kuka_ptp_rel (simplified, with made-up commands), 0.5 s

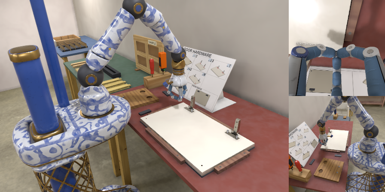R joints 15 34 10 110 -9 37 -65, 492 -48 63, -1 0 -100, 40 92 0, 5, tips 0 -12 132, 8 4 133, -10 6 132. Torso joints 585. Base. Camera -160 -903 610, 42 80 -43, 87 -49 -8

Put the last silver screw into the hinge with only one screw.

PTP_REL {A1 4.62, A2 3.05, A3 0.37, A4 -5.71, A5 -0.36, A6 2.92, A7 -6.22}
GRIP(0.0)
